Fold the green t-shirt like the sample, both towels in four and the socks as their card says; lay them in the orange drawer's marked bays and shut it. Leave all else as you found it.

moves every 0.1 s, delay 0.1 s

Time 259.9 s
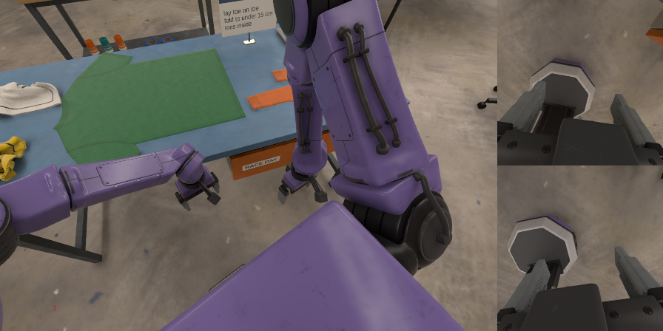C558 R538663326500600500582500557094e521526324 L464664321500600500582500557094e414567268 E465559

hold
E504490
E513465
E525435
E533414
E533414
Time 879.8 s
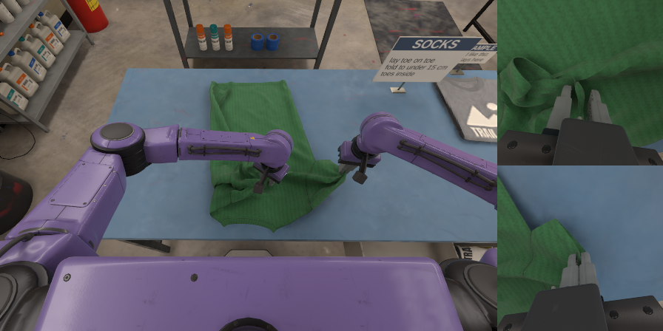C562 R577657328500600505599501484005e630584263 L518669324499600505580504440026e437595310 E500563

R500500500 L511488491
L508479494
L505472496e500488504
R499499500 L502471497
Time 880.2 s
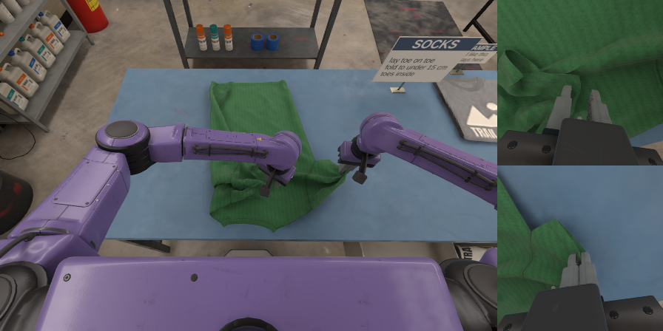C562 R577657328500600505599501484005e630584263 L522665321499600505580504440026e440594310 E500563

R498495499 L488475501
R496490499500499500500 L473478505
R494487498500498500500 L460482507e460488500
R493485498 L456483508499500500497e457490497
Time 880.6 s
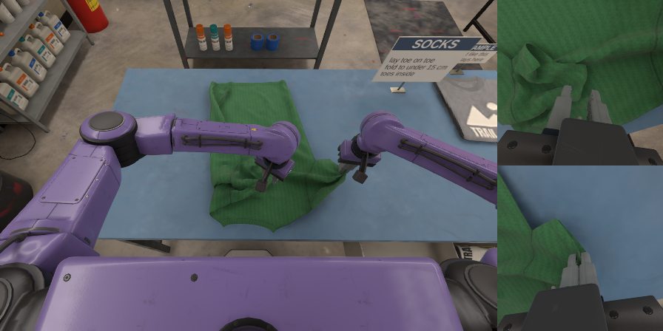C562 R576655328500600505599501485005e630584263 L516656322500600505580504440026e435589312 E500563

R493486498500498500500 L455483508e457492494
R494485498 L456483509
R494486498500498500500e500501500 L456483509
R494486498500498500500 L456483508
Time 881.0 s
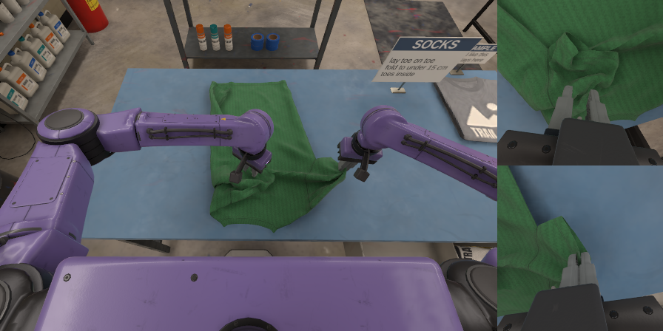C562 R574650327500600505599501487005e631583263 L501650325500600505580503440023e421585310 E500563

R494486498499498499500 L456483509500500500500e461489486
R494486498500498499500 L456483508500500500497e463490484
R494486498500498500500 L456483509500500500497e464491482
R494486498500498500500 L456483509e464489480
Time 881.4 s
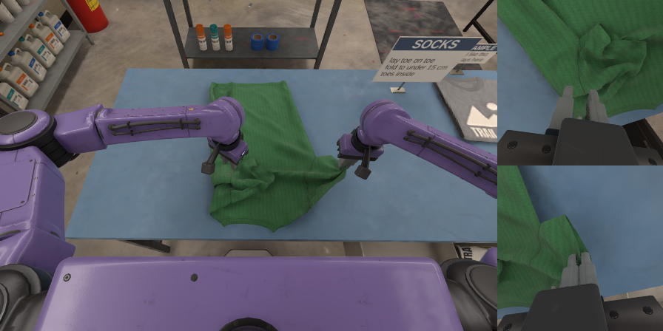C562 R572645326500600505599500490005e630583264 L486644328500600505580503440020e407581306 E500563

R494486498500498500500 L456483508e467489479
R493485498500498500500 L456484508e468491477
R488485499500497500500 L455487506e469492475
R482484499499497500500 L454491505e470494473
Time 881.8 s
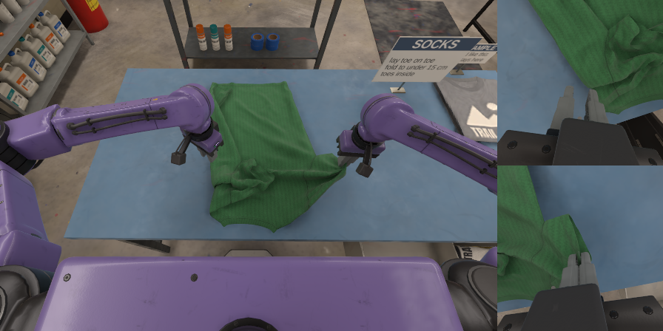C562 R569640326500600506600500492005e630582265 L471638331501600505580503440020e394577298 E500563

R478484499499497499500 L453493503500500501497e471495471
R477484499500497499500 L453495503e473497470
R477484498500496500500 L454495502e475498469
R477485498500496500500 L454495502
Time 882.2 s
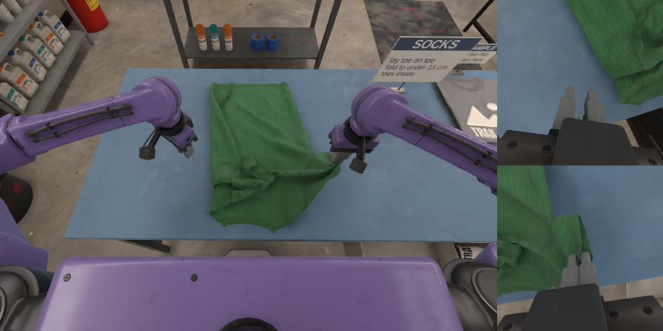C562 R562634325501600505600500496005e628582270 L455635332500600505580503440017e384576288 E500563

R477484499500496500500 L454494503
R478485499500497500500 L456495503
R485489499 L469497502
hold
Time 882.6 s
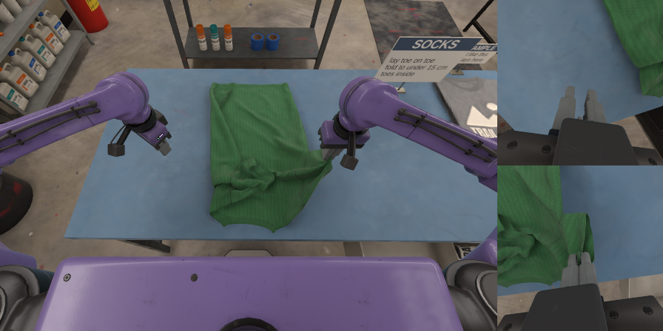C562 R554629325500600505600500500005e625583276 L439634333500600505580503439017e376574277 E500563

R498499499
hold
hold
hold
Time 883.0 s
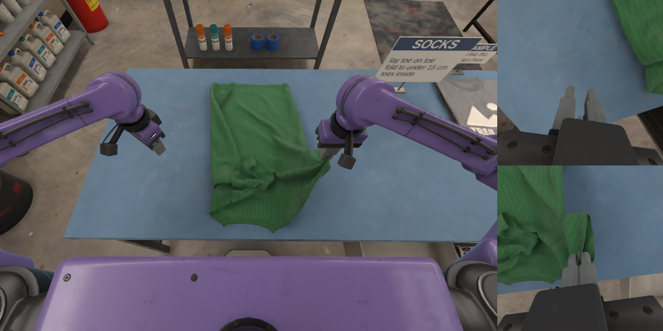C562 R553628325500600505600500501005e624582278 L437633333500600505580503440017e374574274 E500563

L499500500
L499500500
R500500500 L499500501
hold
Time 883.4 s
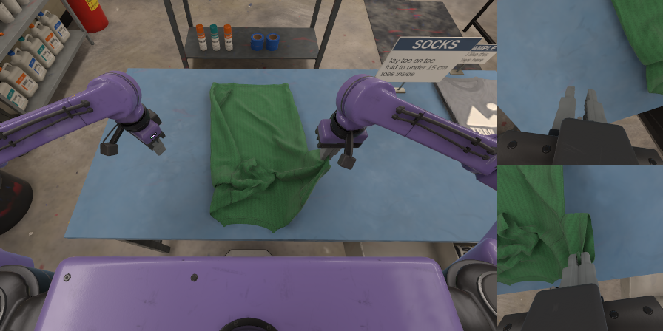C562 R553628325500600505600500501005e624582278 L437633333500600505580503440017e375574275 E500563

hold
R499499500
hold
hold
